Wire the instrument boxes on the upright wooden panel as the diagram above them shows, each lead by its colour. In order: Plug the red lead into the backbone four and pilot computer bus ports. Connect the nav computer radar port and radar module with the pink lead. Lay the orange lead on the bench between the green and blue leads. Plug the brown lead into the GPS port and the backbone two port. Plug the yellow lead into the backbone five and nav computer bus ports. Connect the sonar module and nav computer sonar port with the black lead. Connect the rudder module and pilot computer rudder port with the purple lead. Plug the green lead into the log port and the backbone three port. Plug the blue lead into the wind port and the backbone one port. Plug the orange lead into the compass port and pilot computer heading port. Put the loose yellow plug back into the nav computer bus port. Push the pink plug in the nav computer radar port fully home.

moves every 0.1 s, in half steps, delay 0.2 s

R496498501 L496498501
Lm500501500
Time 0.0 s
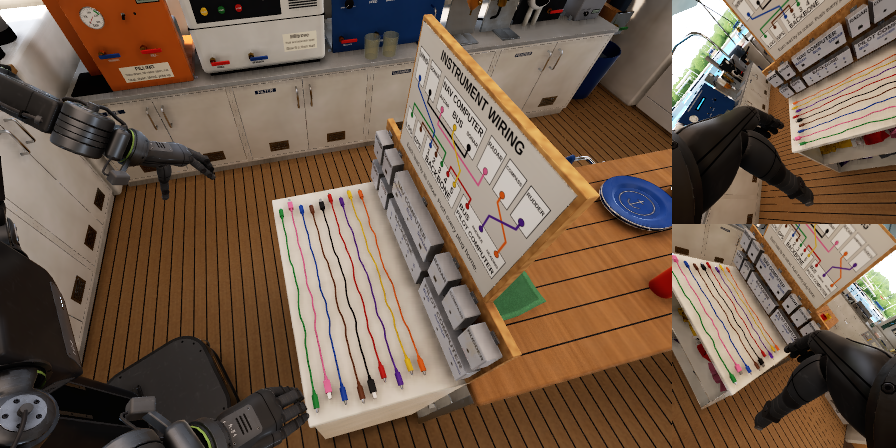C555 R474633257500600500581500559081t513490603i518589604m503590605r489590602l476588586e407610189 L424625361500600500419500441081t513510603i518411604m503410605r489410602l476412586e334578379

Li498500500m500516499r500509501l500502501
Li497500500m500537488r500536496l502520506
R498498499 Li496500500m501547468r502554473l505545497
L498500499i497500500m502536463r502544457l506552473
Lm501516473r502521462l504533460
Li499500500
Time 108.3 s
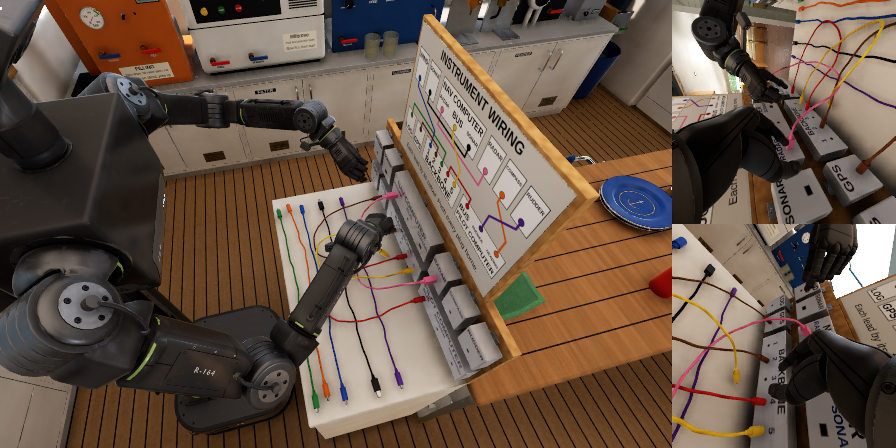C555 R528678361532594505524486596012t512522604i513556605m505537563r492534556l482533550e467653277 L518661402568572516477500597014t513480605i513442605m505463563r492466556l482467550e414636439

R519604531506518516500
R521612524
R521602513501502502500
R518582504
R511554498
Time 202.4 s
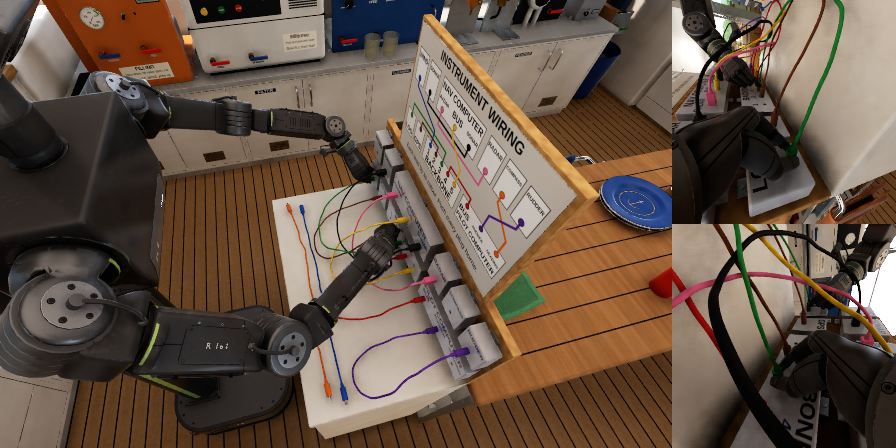C555 R542698369565575515477500597001t515532604i515552606m506538553r492536547l482535543e474646285 L527698431562577512481500598003t515474604i513454606m506462552r492464547l482465543e432636430

Rt500506498i500493498 Lt499494499i501507498
Rt500499500i499500500 Lt500501500i500499500
Rt499499500i498501500 Lt500501500i500499500
Rt499498500i499501500 Lt500501500i500498500
Rt499498500i500502500 L499498498t500502500i500498500
Rt499493500i500505499m500500501r500499501l500499501 Lt499505500i499494499m500500501r500500501l500501501
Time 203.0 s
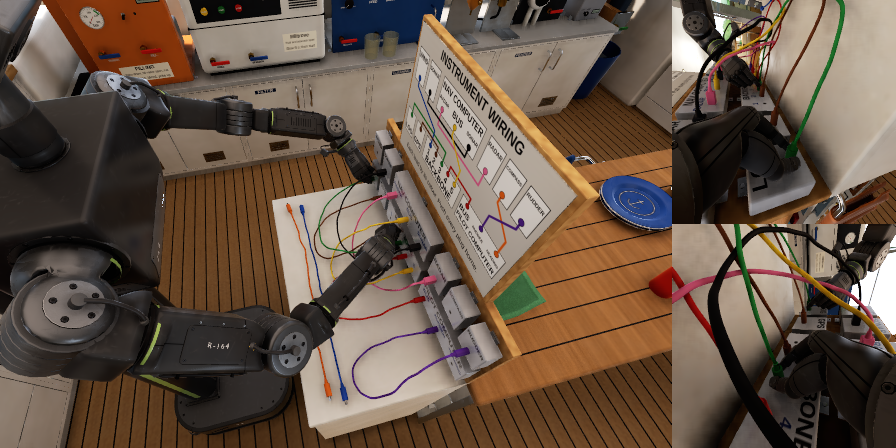C555 R543698369565575515477500597004t515530604i515555606m506538553r492536547l482535543e474645285 L528698431562577512481500598007t515476604i513451607m506462552r492464547l482465543e432636430

Rt498493500i499505499m500499504r500498503 Lt498508500i499490499m500500502r500501504l500500502
Rt498494500i498502499m500500505r500499505l500499503 Lt498505500i499492499m500501504r500501503l500501503
Ri499499500m500500505r500499504l500499503 Lt499501500m500501507r500501505
R494498499i499498500m499500505l500499505 L495498497t499497500i500499500m500501504r500501504l501502504
R479492495r500501503 L479492493t499496500i500501500r500501504
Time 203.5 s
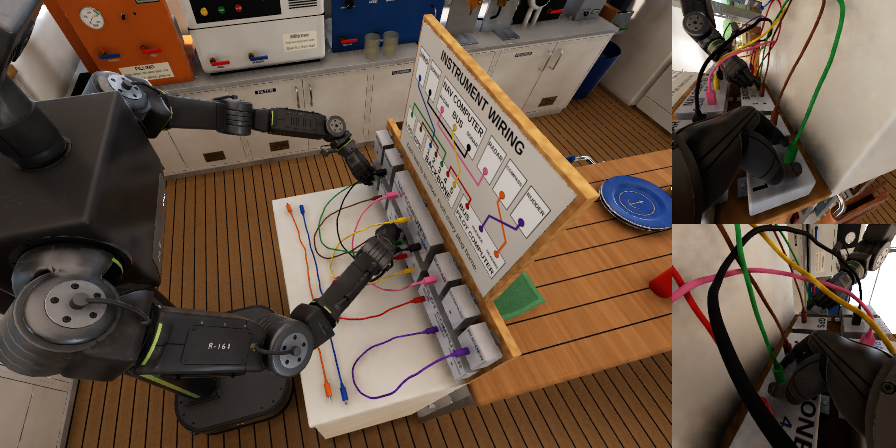C555 R542698369565575515477500597013t513522604i513559605m506538558r492534551l482534545e474646285 L527698431562577512481500598017t513482604i512442605m506463557r492465551l481466546e431636431

R458482486r500501503l500500503 L462484489m499500502r500500502
R446460467500504500500m500500501 L444468485500490498500r500500501l500500502
R441438445500506500500 L437452481500480498500
R435430429500514500500m500500501r500499501 L437446479502468499500m500500502
R423434418500522500500 L440450475502462500500
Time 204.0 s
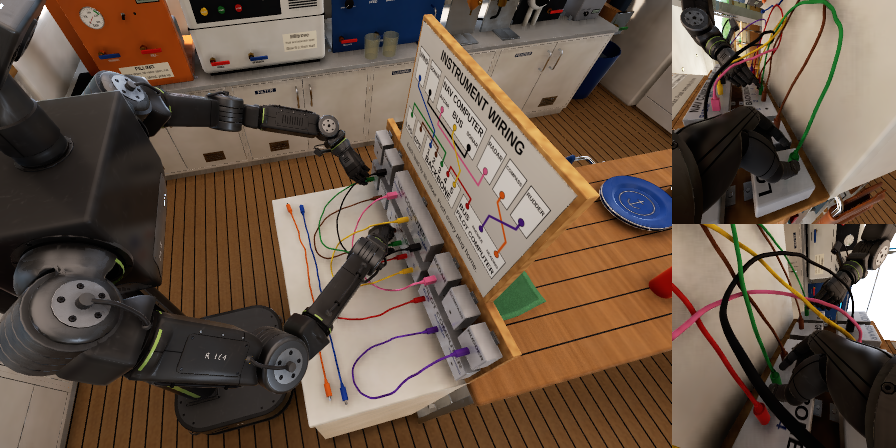C555 R535693365565575514479501598013t513522604i513558605m505537561r492535554l482533549e470650276 L520694430562577516476499597013t512479604i512443605m505463560r492466555l482467550e420634438

R414446412500532498500e419546427 L444460474500458500500m500500502
R413454407500538498500m500499501e404546436 L445466472499458498500e451456534
R414466405499544498500 L446474469499458498500e449488515
R416474402499546498500 L448478469499456498500e445518497
R425486400498548500500 L449486473500454498500
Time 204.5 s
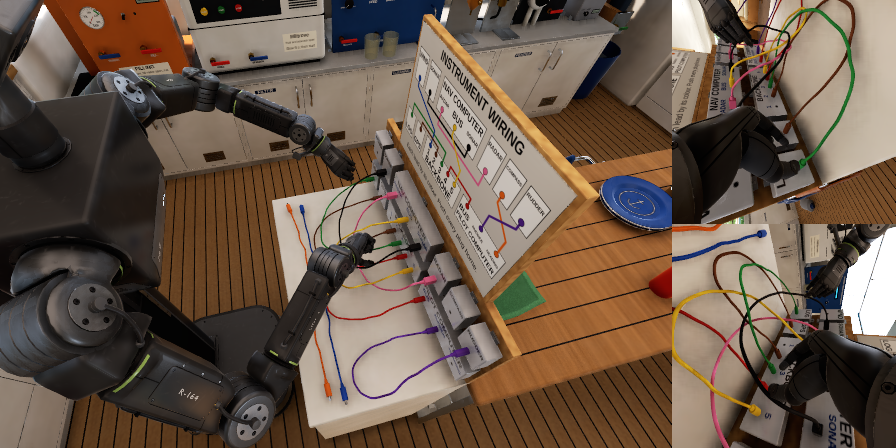C555 R520682348567574502497500600013t513522604i513558605m505537562r492534555l482533549e458657262 L509686426555577533451498587013t512479604i512443605m505464562r492466555l482467550e408626447

R436492398498550500500 L452490478503452497500
R447502401498550500500 L451498480505454497500
R457508403499550498500 L451502480505454497500
R467514404497550497500 L450508478502454499500
R475518406497550497500 L450512476502452499500
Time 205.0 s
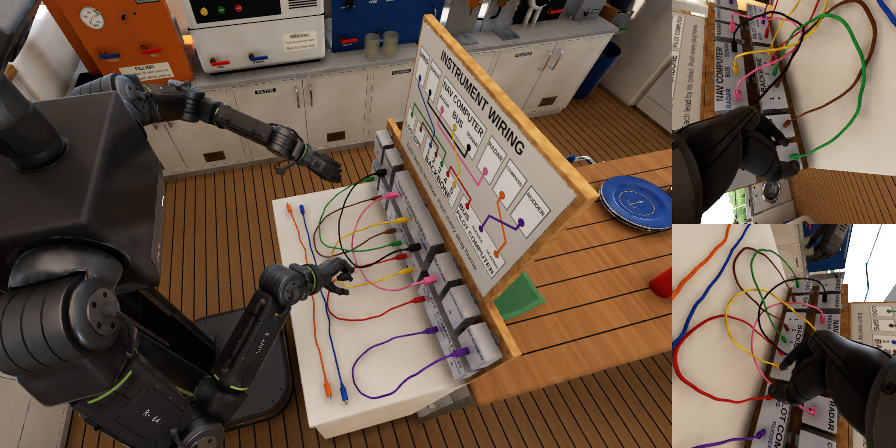C555 R505679327564574479531500595012t513522604i513557605m505536562r492534555l482533549e436662252 L498684421543576549426498567013t512479604i512443605m505464562r492466555l482467550e396632444

R483522406496550499500 L450518476502452499500
R491524407498548500500 L452520476504452499500
R497528409498548500500 L452526476504454499500
R502532412499550498500 L453528474504454501500
R506538415497550497500 L453532474504454501500
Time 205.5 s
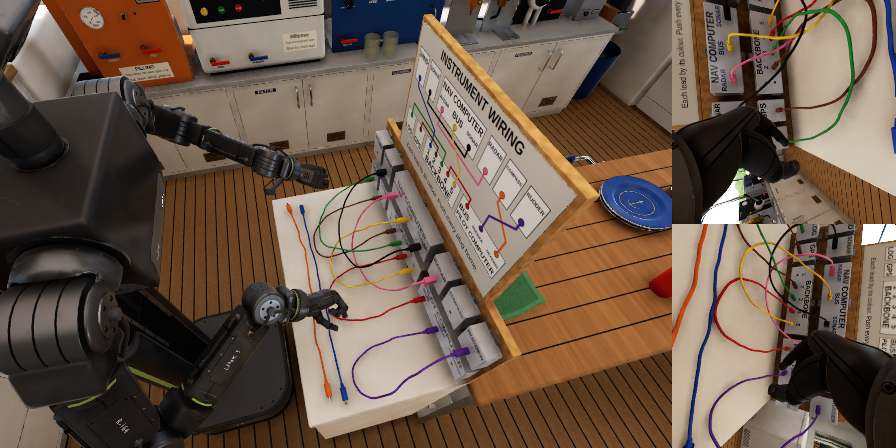C555 R501683306553573458562501579012t513522604i513557605m505536562r492534555l482533549e420663249 L487687417525575562408499539013t512479604i512443605m505464562r492466555l482467550e389645434

R508540416497550497500 L455534475504454501500
R509544418498548500500 L459536474504454501500e488554411
R510546422498548500500 L463538475502454500500e488554396
R509550428498548500500 L467542476502454500500e489552384
R509554438498548500500 L473544477502456500500e495546384
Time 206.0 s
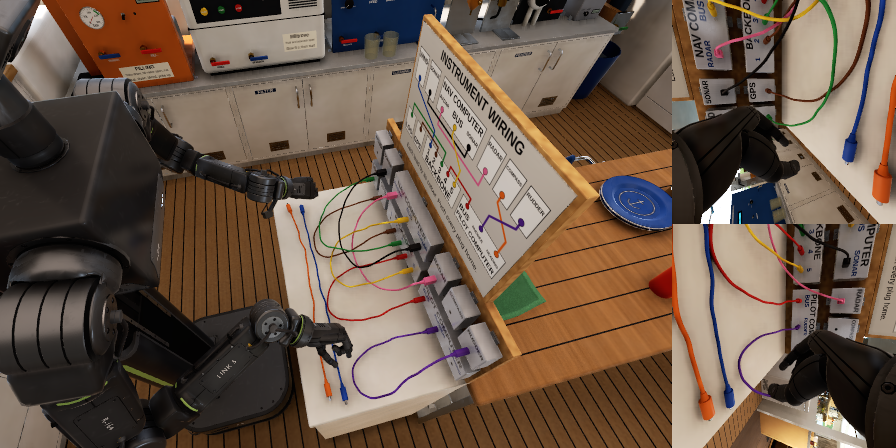C555 R502691288536573441585500552012t513522604i513557605m505536562r492534555l482533549e412663251 L477693413504573568400499506013t512479604i512443605m505464562r492466555l482467550e385656419

R505550454498540500500 L479542483504462501500e501534400
R502542474498530500500 L489534487504472501500e506524423
R499526487 L494522492502484500500
hold
R498502500500502500500
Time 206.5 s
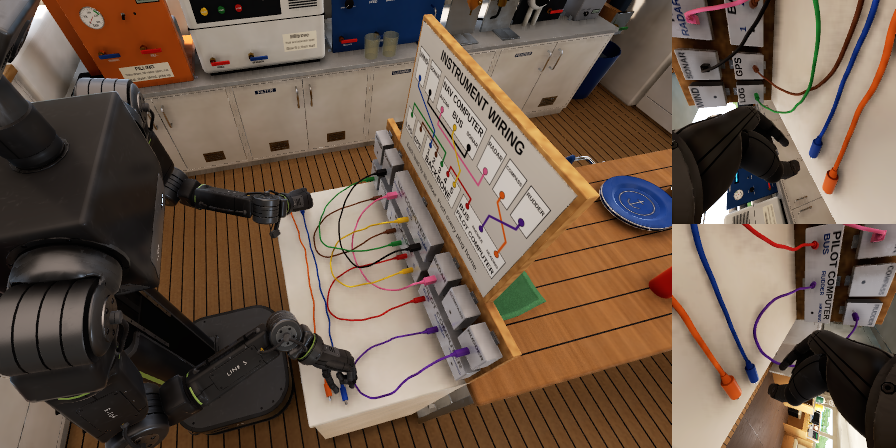C555 R503702277517572432597500524012t513522604i513557605m505536562r492534555l482533549e411666259 L472702409484572567403500478013t512479604i512443605m505464562r492466555l482467550e384666395

hold
hold
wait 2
L498500501
R498500501
hold
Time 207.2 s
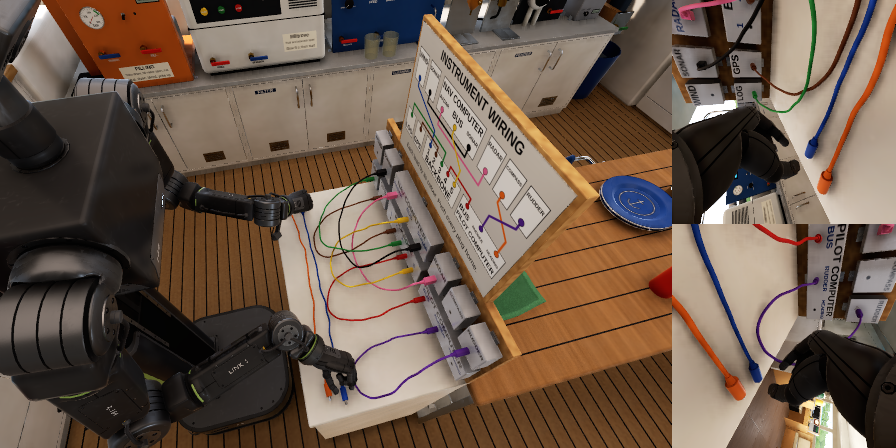C555 R503702277516572432597501523012t513522604i513557605m505536562r492534555l482533549e411666260 L472702409484572567403500477013t512479604i512443605m505464562r492466555l482467550e384666395

hold
hold
R498524500500502498500 L500524498e498504475
R498546501 L501546496502500500500e498506465
R498556501 L501556496e500506467
R498544500 L499546498
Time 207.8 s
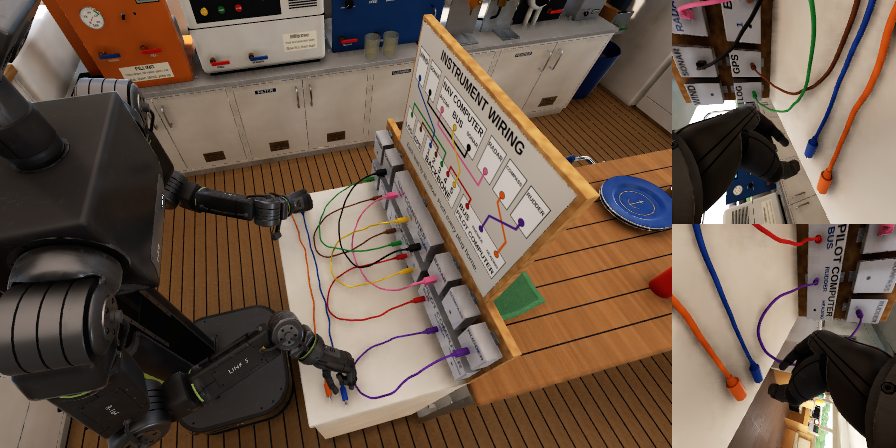C555 R503704277516572432597500523012t513522604i513557605m505536562r492534555l482533549e411666261 L472704409484572567403500477013t512479604i512443605m505464562r492466555l482467550e384666392

R498526500 L499528498
R498512500502500500500
hold
hold
Rt501499500 Lt501500501
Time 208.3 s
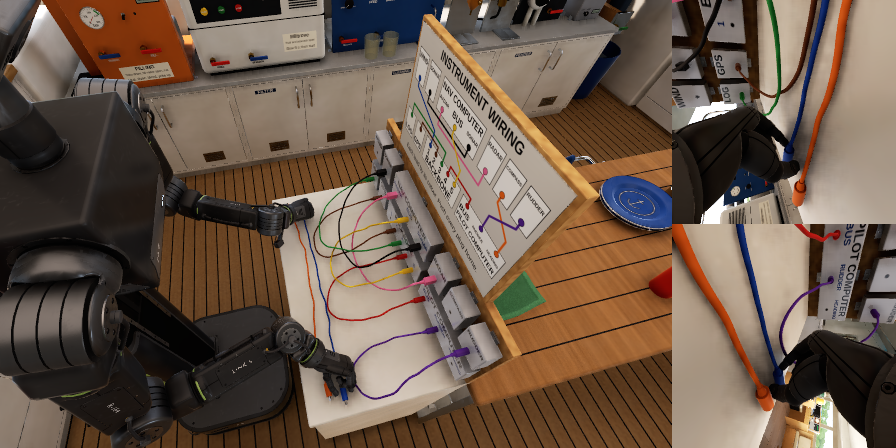C555 R503711277516572432597500522012t512522604i512558605m505536562r492534555l482533549e411666261 L472712409484571568403500477013t512478604i512443605m505464562r492466555l482467550e384667389

Rt501502500i500497500 Lt501499501i501503500
Rt501505500i501495500 Lt501496500i501506500
Ri501494500 Lt501495500
Rt501505500i501493500 Lt501494500i501507500
Rt501504500i501492500 Lt501495500i501508500
R496502499t500504500i501492499 Lt500495500i501508500
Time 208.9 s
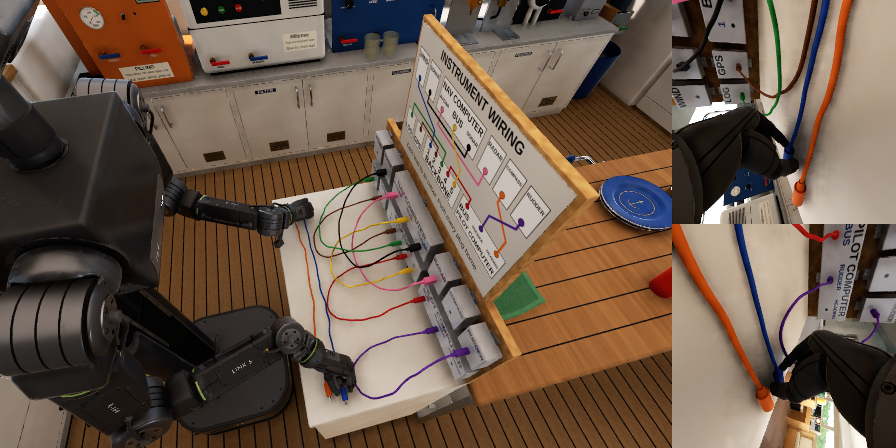C555 R503711277516572433597499522008t512526604i512556606m505536562r492534555l482533549e411666261 L472711409484572568403500477008t512475605i512445606m505464562r492466555l482467550e384667389

Rt500504500i501490499 Lt500495500i501510499
Rt500501500i501492499 Lt500498500
Rt501507498i502487496m500500499 Lt501493498i502513496m500500499l500500499
Rt502514495i504482493m500500497r500500498l501500498 Lt502486495i504519493m500500497r500500498l500500498
Rt502518493i504478491 Lt502481492i504523490l501500498
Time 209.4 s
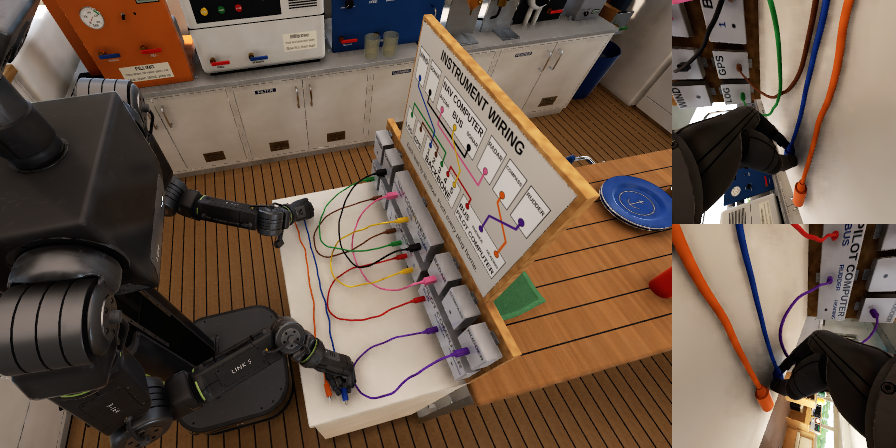C555 R503711277516572433597499522003t512528605i513551607m505536562r492534555l482533549e411666261 L472711409484572568403500477003t512471605i513449607m505464562r492466555l482467550e384667389

Ri504479491m500500497r500500497 Lm500500497r500500497l501500498
R498502501t502518493i503478491m500500497l500500498 L496504499t502481493i503524490m500500497l501499498
R500486500r500500498 L496490499t503482493r500500498
R498466501m500500497r500500498l500500498 L497468497m500500497r500500498l500500498
R493428503t502516494i503482493r499500498 L497426497500502500500t504484494i504520492r500500498l500500498
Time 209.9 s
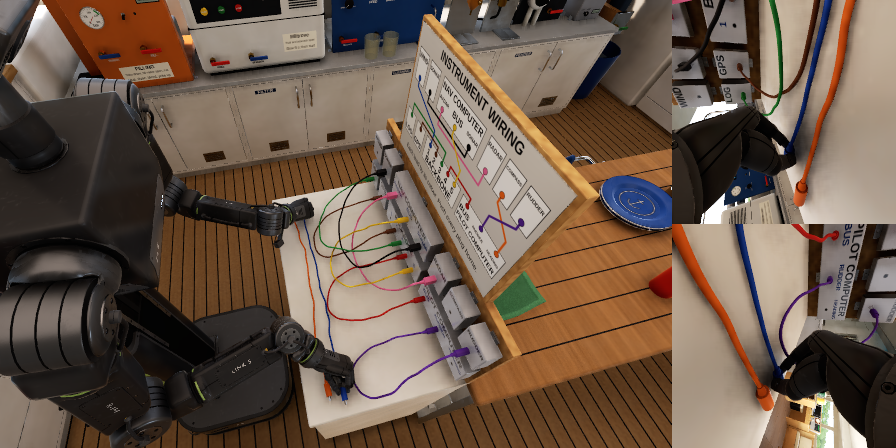C555 R503711277516572433597500522001t512529604i513550606m505536558r492534552l482533547e411666261 L472711409484572568403500477001t512470604i513450607m505463558r492466552l483466547e384667390

R485398503500496500500t501510497i502487496m500500497r499500498l500501498 L490398491500506500500t503489496i503515495m500500497r500500498e481496493
R467400498500484500500i502488496r500500498e460488478 L470400487500518500500t502490497i502514496r500500498l500500498e452490493
R450422492498470500500t502512496i503486495m500500498r500501498l500501498e438476457 L450422484500528500500t502487496i503515495m500500498e425482495
R443454489498460500500t502514495i503484494m500501498 L444454487500538500500t502484495i503517494m500499498r499499498l500499499e408472507
R447478491498454500500t502516494i503482493r500501499l500501499 L447476487502544500500t502482494i503518493l500499499e411464528
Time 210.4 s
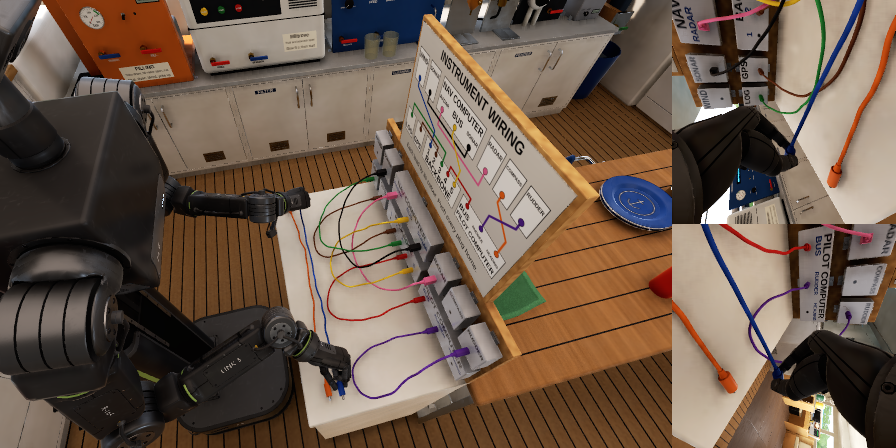C555 R499694277521573434595500530002t512529605i513550606m505537554r492534549l482534544e405664258 L469694407490572568401500485002t513472605i513451607m505463554r492466549l482467544e377665389

R455492491500452500500t502518493i502481492r500501499 L455492489502546500500t502480493i502520492
R460496497500454500500t503520492i503480491 L462496489502546500500t503479492i503522491r500499499l500499499
R464478520500458500500t503519493i501479491r500501499 L469482493500536500500
R466458549500464500500t506518493 L481464495498526500500t503480492r500499499
R473450580500464500500t507515495i501482493 L500458502498522500500t503483494i504519493r500499500
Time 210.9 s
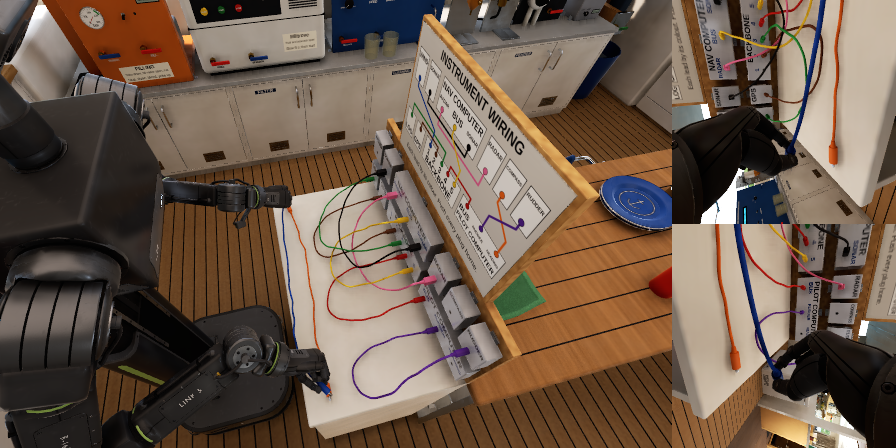C555 R490690277542572444580500560001t510530604i515549606m505538553r492535547l482535543e396654239 L460690404512571569401500517002t513471605i513451607m505462553r492465547l482465543e360657399

R481456598500460500500t506518493i504481492 L519464507500524500500t502488496i502513495
R488466610500456500500t504519493i504480492 L534472512500528500500t501490497i502512496
R489474615500454500500t502519493 L541476516500530500500t501489496
R486478618502454500500t501519493 L545478519500530500500
R483482621502454500500 L547478519500530500500t501486496i502513496
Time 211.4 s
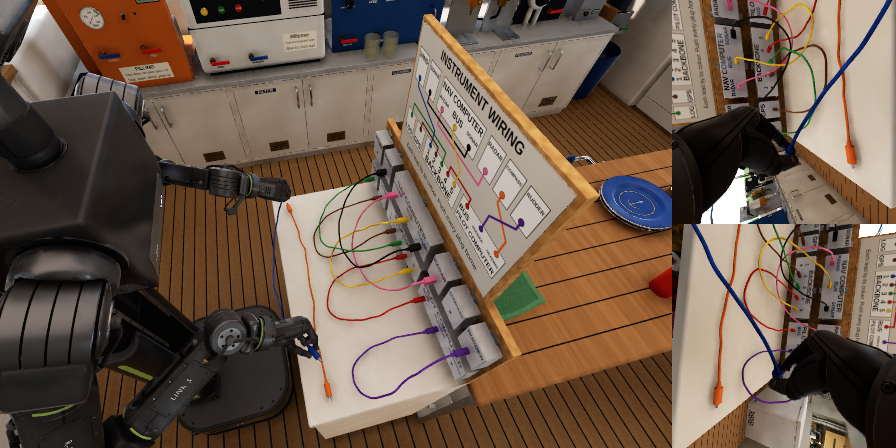C555 R486682297556571458560500580002t515529605i513549606m505537553r492536547l482535543e402656239 L464683405524572565406500535003t513472605i513451607m505462553r492464547l482465543e362652411

R482486625501452502500 L547480519500530500500t501485495i502515495
R484490628502452500500 L547480519500530500500t502483494i503517494
R486492628502454500500 L549480520498530500500t502482493i504520492
R486496628502454500500 L549482520498530500500t502480493i504521492
R488500627500456500500 L548482522500532500500t502480492i504522491
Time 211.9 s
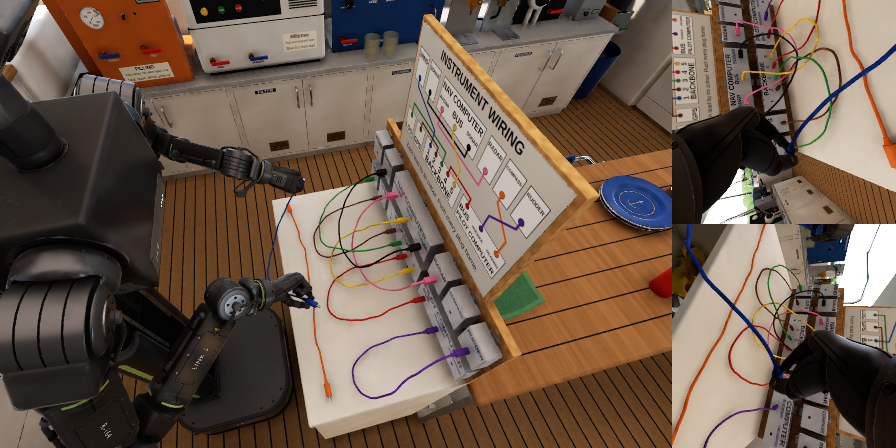C555 R483679322566572477533500594002t515529605i513550606m505537553r492536547l482535543e411661245 L473679409537572560415499553002t513471605i513450607m505462553r492464547l482465543e369648424

R492504628500456500500t500519493 L548482524500532500500
R499508627501456502500 L550482524500532500500
R505510627501456502500 L551482527498530500500
R515516625501458502500 L551482527498530500500
R527522621502462500500e598492571 L553482527500530500500
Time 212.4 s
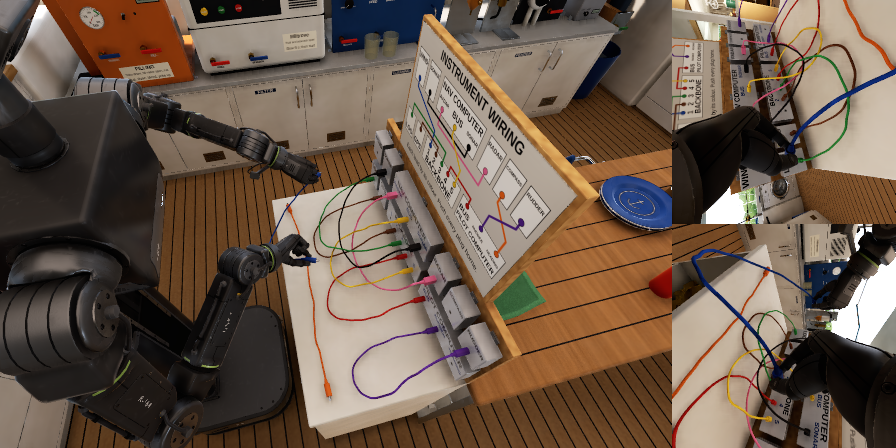C555 R482679350570572498502500600002t514529605i513550606m505537553r492536547l482535543e424666259 L484676414549572549430499571002t513471605i514450607m505462553r492464547l482465543e379638438

R542528617502470500500e595486574 L553484529500530500500
R557532608502478500500 L553484529500530500500
R574536596 L554484531498530500500
R588540581 L556484534498530500500
R602542563 L557484536500530500500
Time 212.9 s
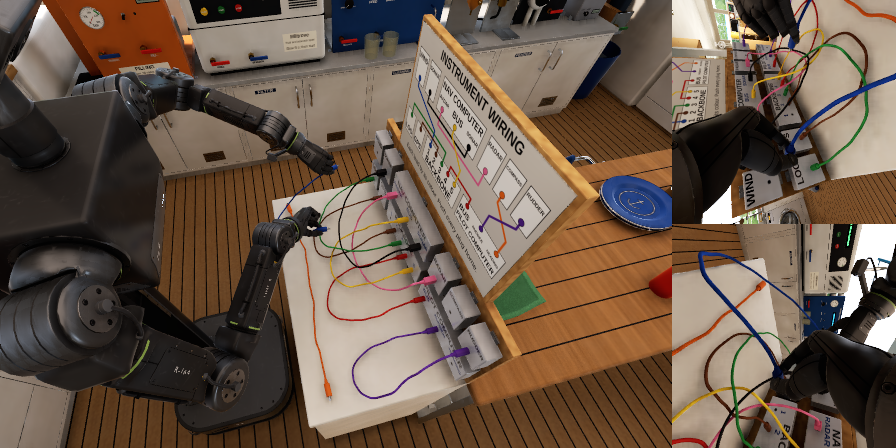C555 R491686377568572515478501598002t513529605i513550606m505537553r492536547l482535543e446664278 L498673420559572536449499586002t513471605i514450607m505462553r492464547l482465543e393624449

R610542547502498500500 L558484534500530500500
R618538530 L559486530500530500500
R619536518i504478491 L556488526499530498500
R605526509 L545490519499526498500
R580518503 L532492512500520498500
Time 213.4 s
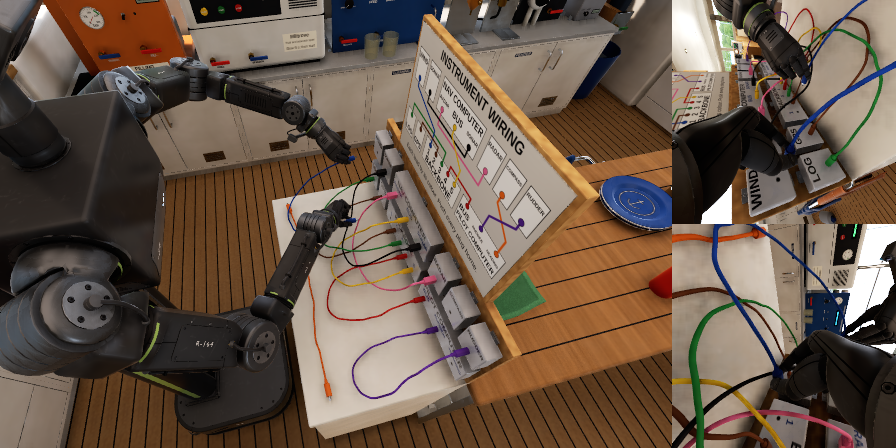C555 R514696388567572516477500597002t513529605i513550606m505537553r492536547l482535543e460655291 L511670428565572522468499595002t513471605i514450607m505462553r492464547l482465543e405621449

R546506499
R521500499 Lt503483494i503520493
Rt501517494i503481492 L499496498t502489496i502514495
Rt500511496i502486495 Lt502490497i502512496
Rt501509497i500488496
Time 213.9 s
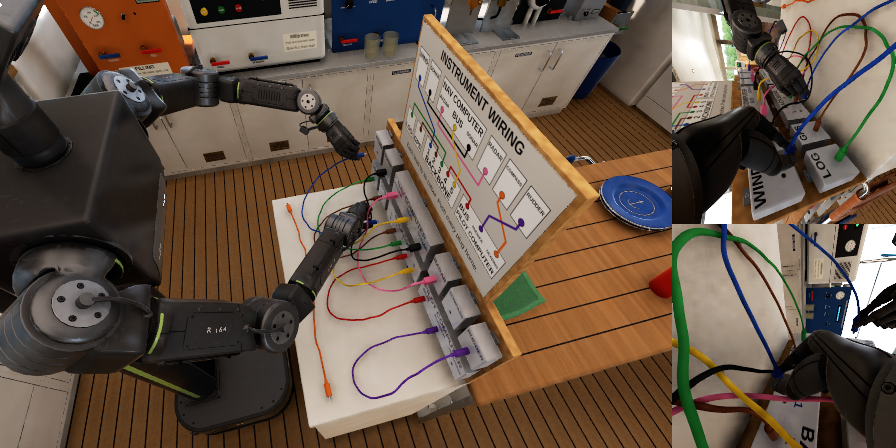C555 R525698389567572516477500597002t513529605i515549607m505537553r492536547l482535543e466650295 L515669429568572516477500597002t514471605i513450607m505462553r492464547l482465543e409624447

Lt501488497
Rt503510497
R497498495 L499498496
L497498495
hold
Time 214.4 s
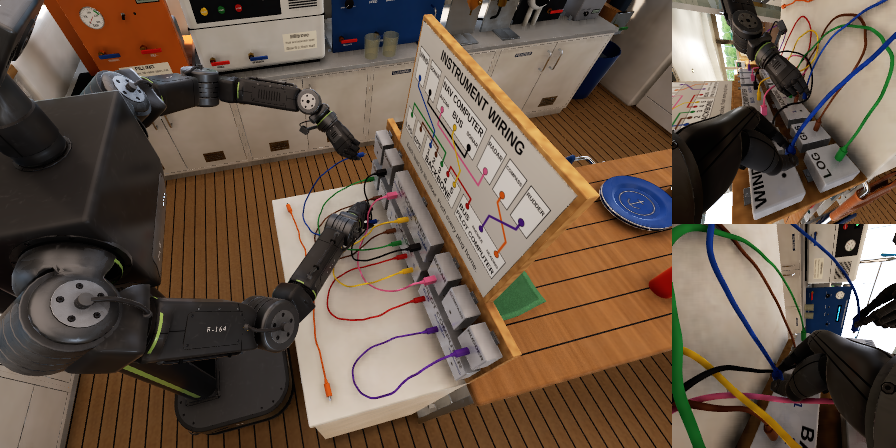C555 R525698389567572516477500597003t512528605i514549606m505537553r492536547l482535543e467650296 L515669429568572517477500597003t514472605i513450607m505462553r492464547l482465543e409624447

hold
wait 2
R499496498 L499496498
Re502510500 Le503504503
Re503520497 Le503510505
R499496498e505530495 Le503518507
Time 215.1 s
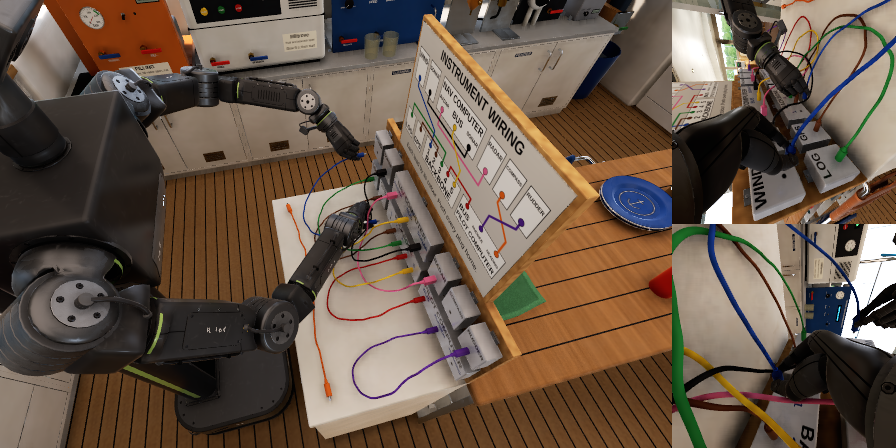C555 R525698388567572516477500597003t512528605i514549606m505537553r492536547l482535543e466650295 L515669429568572517477500597003t514472605i513450607m505462553r492464547l482465543e409624448

Re508536494 Le501522506
Re510540494 Le500526508
Re510540494 Le501528506
R499498498e510538494 Le503528507
Re509534496 Le503526505
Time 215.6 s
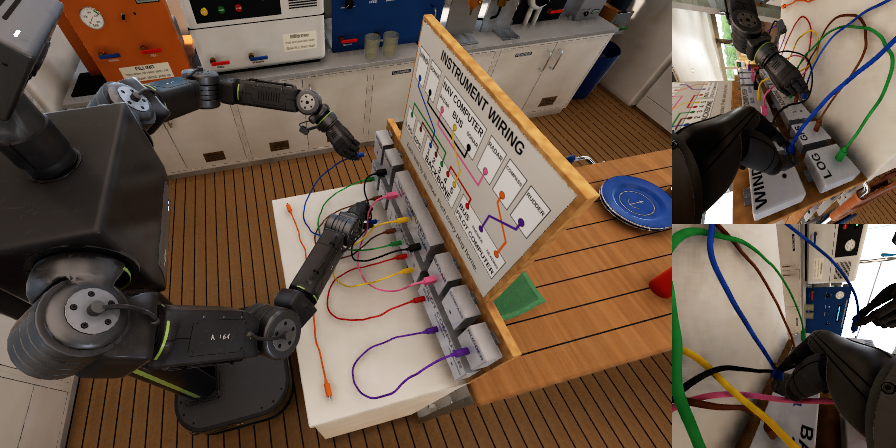C555 R525698388567572516477500597003t512528605i514549606m505537553r492536547l482535543e468658293 L515669429568572517477499597003t514472605i513450607m505462553r492464547l482465543e409628449

R499500498e509528498 L499498498498500500500e503524505
R499500498e506520499 Le503518503
hold
hold
hold
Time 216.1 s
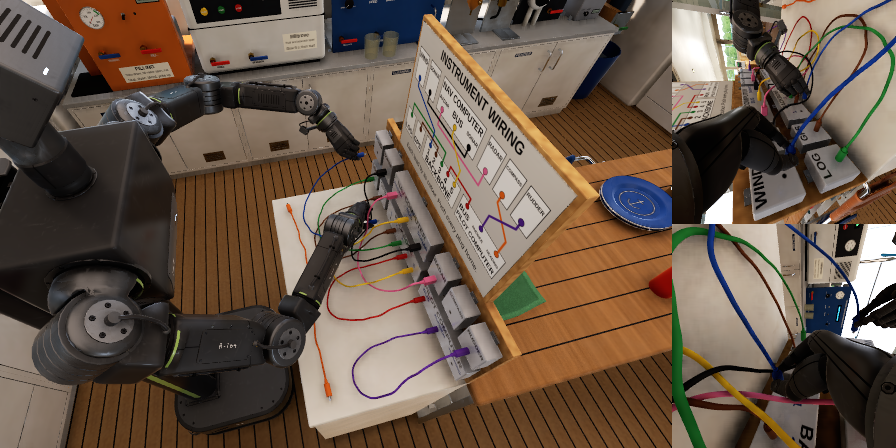C555 R525698388567572516477500597003t512528605i514549606m505537553r492536547l482535543e469663292 L515669429568572516477500597003t514472605i513450607m505462553r492464547l482465543e408632450

hold
Lt500488496m500500501l500500501
R510498500500502500500 L508498500
R528498505500508502500 L526498504500502502500
R541496508500510502500 L539496507499502504500
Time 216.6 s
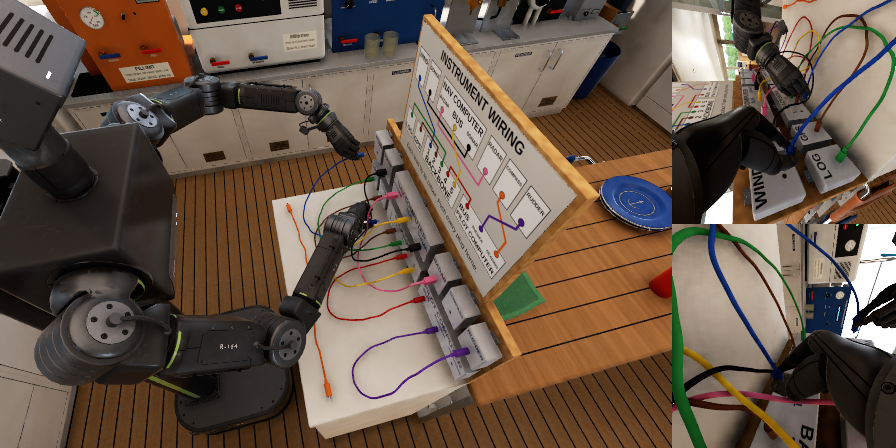C555 R525698388567572516477500597003t512528605i514549606m505537553r492536547l482535543e469664292 L515669429568572516477500597003t513471605i513450607m505462553r492464547l482465543e409632450

R541498508499510504500 L539498507
R530498505e517476523 L530496505501500504500
Rm500500501e514482511
R504496499500502500500
Rt502512497i501486495
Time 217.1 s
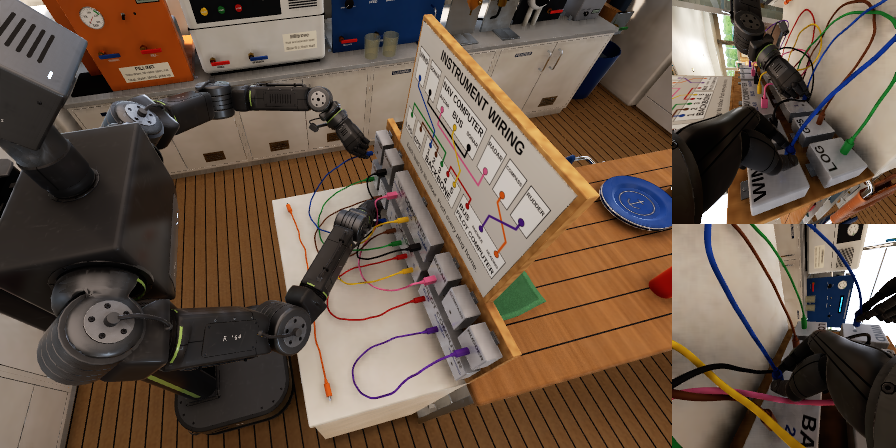C555 R532698390567573512483500598003t512528605i514549606m505537553r492536547l482535543e472660297 L522669431566574515478500597002t513471605i513450607m505462554r492464547l481465543e416634448

Rt502514496i502484494
Rt502516495i502483493m500500499
Rt502518494i503481493
Rt502512496i502487495
R498496500500498500500t502510497i502489496 L500498498
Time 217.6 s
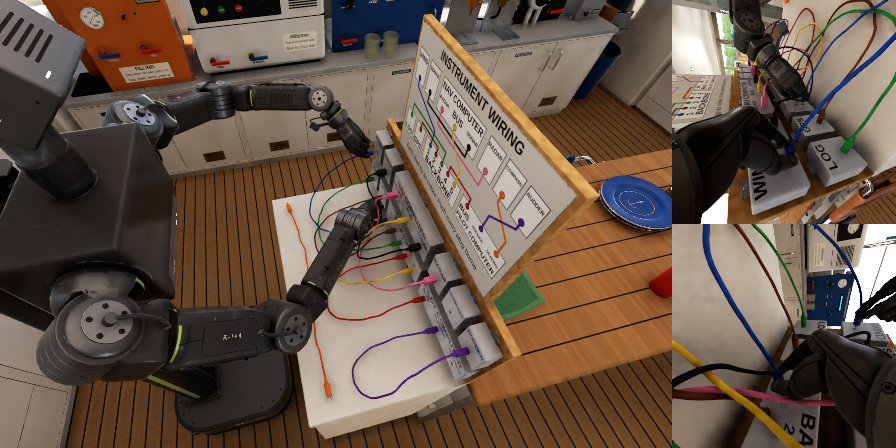C555 R532698390567573511483500599003t512528605i513548606m505537553r492536547l482535543e472659297 L522669431566574515477500597002t513471605i513450607m505462554r492464547l481465543e416634448

R501496502500496500500t502511497e512488503 L502498499
R505498503m500500501e518482504 L505500497500502500500
R505498503i501488496e518480504 L505500495
R506498501500498500500t503514496i502486495e513482505 L507500497
R508498500t503516495i503484494 L508498500
